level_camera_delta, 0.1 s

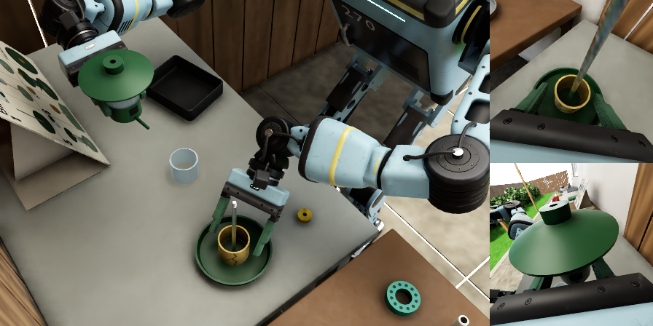R -198 640 611, 59 31 -74, -78 0 -62, 59. L 4 842 449, -38 64 -67, -87 0 49, 85. Camera 889, 2 80 60, 100 -2 0

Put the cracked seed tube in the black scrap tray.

R500499500500500500485 L496506493500500500500
